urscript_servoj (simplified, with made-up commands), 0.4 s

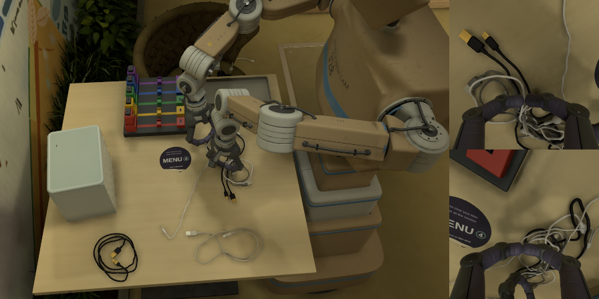R joints 89 -4 -113 45 -63 27 -62, 457 -56 25, -12 23 -96, -89 -45 0, 0, tips 0 -9 130, 0 4 131. L joints 95 -11 -122 68 -60 15 -41, 406 41 14, -1 0 -100, 84 -55 -1, 0, tips 0 9 128, 0 -7 127. Torso joints 445. Base. Camera 510 737 1124, -8 -57 -82, -99 13 1
right: servoj([1.5463, -0.0781, -1.9746, 0.7915, -1.1064, 0.4641, -1.0766])
right: rq_move(255)
right: set_thumb([0.000, -0.009, 0.130])
right: set_index([0.000, 0.004, 0.131])
left: servoj([1.6607, -0.1914, -2.1355, 1.1851, -1.0483, 0.2595, -0.7218])
left: rq_move(255)
left: set_thumb([0.000, 0.009, 0.128])
left: set_index([0.000, -0.007, 0.127])
set_torso([0.445])
set_base([0.000, 0.000, 0.0000])

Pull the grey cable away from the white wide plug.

right: set_thumb([0.000, -0.007, 0.128])
right: set_index([0.000, 0.002, 0.129])
left: servoj([1.6562, -0.1917, -2.1386, 1.1814, -1.0451, 0.2557, -0.7240])
left: rq_move(239)
left: set_thumb([0.000, 0.012, 0.130])
left: set_index([0.000, -0.013, 0.131])
set_base([0.000, 0.000, -0.0004])
